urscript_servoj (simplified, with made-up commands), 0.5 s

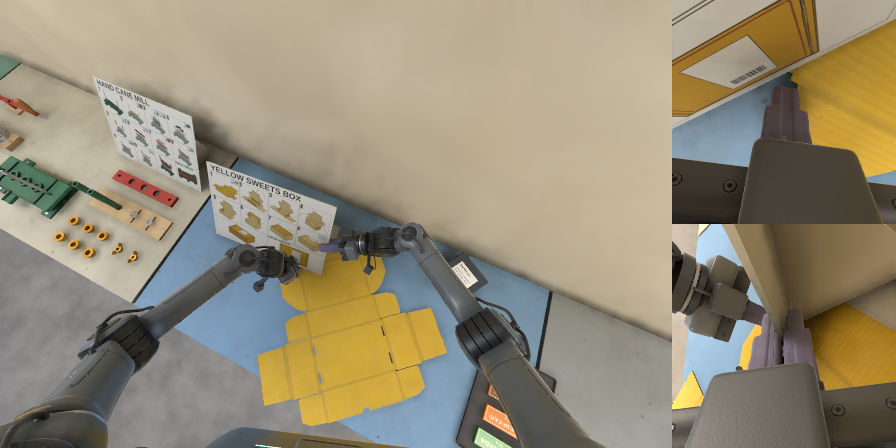R joints 29 10 -46 50 -56 8 31, 454 68 124, 0 89 -46, 82 -26 -51, 7. L joints 15 31 -50 79 -45 -43 38, 387 175 14, 12 -14 -98, -79 -61 -1, 0. Torso joints 717. Base. Camera 216 6 945, 36 4 -93, 10 -99 0
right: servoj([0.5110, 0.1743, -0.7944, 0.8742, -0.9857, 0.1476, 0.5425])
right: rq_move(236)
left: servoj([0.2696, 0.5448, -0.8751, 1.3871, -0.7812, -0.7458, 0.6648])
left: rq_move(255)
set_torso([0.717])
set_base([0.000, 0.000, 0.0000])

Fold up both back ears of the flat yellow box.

right: servoj([0.5103, 0.1691, -0.7960, 0.8732, -0.9827, 0.1464, 0.5425])
right: rq_move(255)
left: servoj([0.2645, 0.5289, -0.8826, 1.3943, -0.7735, -0.7541, 0.6686])
